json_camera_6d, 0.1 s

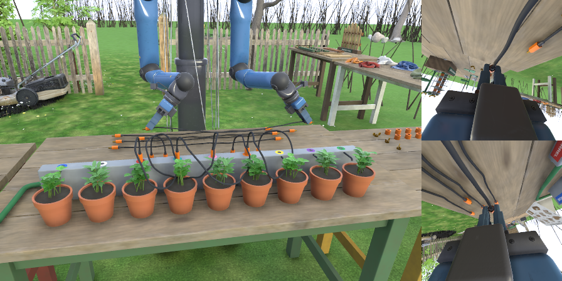R -242 -61 1181, -63 77 13, 5 21 -98, 12. L 423 -92 1281, 62 67 40, -28 -28 92, 12. Base. Camera 518, 2 -91 -40
{"right": {"position": [-0.242, -0.061, 1.181], "rotation": [0.776, 0.608, 0.167, 0.050, 0.205, -0.977], "gripper": 0.012}, "left": {"position": [0.423, -0.092, 1.281], "rotation": [-0.730, 0.683, -0.012, -0.281, -0.284, 0.917], "gripper": 0.012}, "base": [0.000, 0.000, 0.000]}

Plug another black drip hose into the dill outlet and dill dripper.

{"right": {"position": [-0.241, -0.081, 1.153], "rotation": [0.821, 0.570, 0.025, -0.031, 0.089, -0.996], "gripper": 0.000}, "left": {"position": [0.426, -0.110, 1.248], "rotation": [-0.749, 0.649, -0.132, -0.358, -0.229, 0.905], "gripper": 0.000}, "base": [0.000, 0.000, 0.000]}
